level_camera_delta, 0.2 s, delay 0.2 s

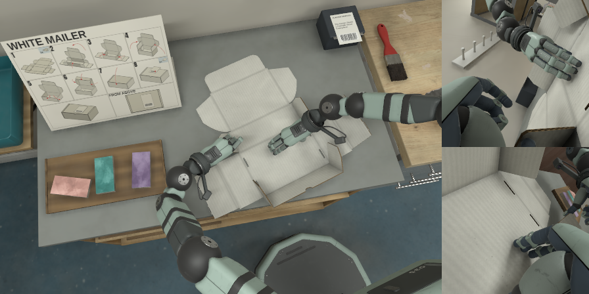R 202 995 326, -5 100 0, -91 -5 -42, 81, tips 14 -15 102, 17 85 105, 4 89 104, -11 90 102. L 28 947 314, 38 75 54, -71 61 -35, 28, tips 13 -12 90, 13 -70 91, 5 -37 62, -8 -34 55. Base. Camera 1006, -1 95 31, 100 1 0

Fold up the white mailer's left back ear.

R504516499499500497494t499506502i500503499m499500501r500500500 L550495529482492523501t500502500r500500500
